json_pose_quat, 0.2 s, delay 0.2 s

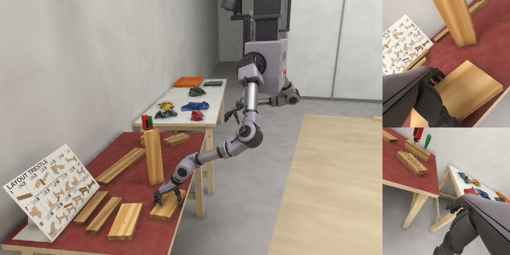R 310 -380 123, 0 0 -100, 97 -26 0, 96, tips 15 -12 123, 26 105 124, 5 106 125, -16 106 122, -40 102 103. L 335 557 20, -5 0 -100, -99 -9 5, 96, tips 15 2 125, 27 -119 116, 5 -115 120, -17 -113 118, -34 -73 109. Base. Camera -263 1494 801, 42 -84 -34, -90 -42 -6
{"right": {"position": [0.310, -0.380, 0.123], "rotation": [0.002, 0.794, 0.608, -0.001], "gripper": 0.096, "thumb": [0.015, -0.012, 0.123], "index": [0.026, 0.105, 0.124], "middle": [0.005, 0.106, 0.125], "ring": [-0.016, 0.106, 0.122], "little": [-0.040, 0.102, 0.103]}, "left": {"position": [0.335, 0.557, 0.020], "rotation": [0.018, 0.738, -0.674, -0.018], "gripper": 0.096, "thumb": [0.015, 0.002, 0.125], "index": [0.027, -0.119, 0.116], "middle": [0.005, -0.115, 0.120], "ring": [-0.017, -0.113, 0.118], "little": [-0.034, -0.073, 0.109]}, "base": [0.000, 0.000, 0.000]}

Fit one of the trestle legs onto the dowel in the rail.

{"right": {"position": [0.309, -0.380, 0.123]}, "left": {"position": [0.334, 0.556, 0.018], "rotation": [0.022, 0.739, -0.673, -0.017], "gripper": 0.079, "thumb": [0.018, -0.052, 0.117], "index": [0.026, -0.094, 0.124], "middle": [0.005, -0.099, 0.124], "ring": [-0.017, -0.105, 0.120], "little": [-0.041, -0.106, 0.100]}}
